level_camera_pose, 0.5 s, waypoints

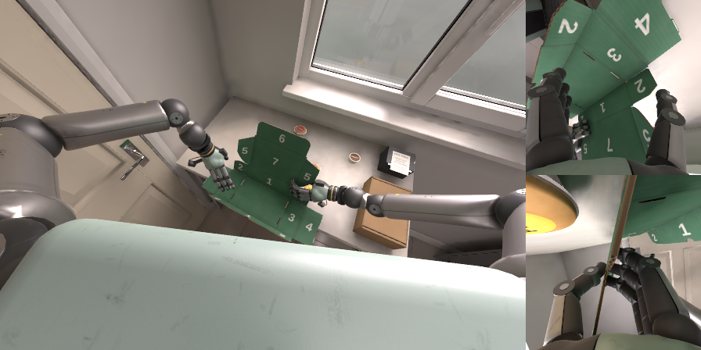R 128 674 318, -85 36 37, -44 -11 -89, 0, tips 0 -18 143, 23 4 148, 0 -2 143, -23 -9 141. L -153 636 365, 27 96 -1, -15 5 99, 126, tips 0 76 145, 23 -74 146, 0 -74 147, -23 -74 147. Base. Head 7 61. Camera 754, 0 88 48, 100 0 0
R532669329415536537456489411000t500500500i500500500m500500500r500500500 L462659341527596499485505599126t500500500i500500500m500500500r500500500 B500500500 E500500

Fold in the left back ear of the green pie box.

R532670329415537537457489411000t500524489i500481491m500491495r500493496 L476662333514599502445506583126i500501500m500501500
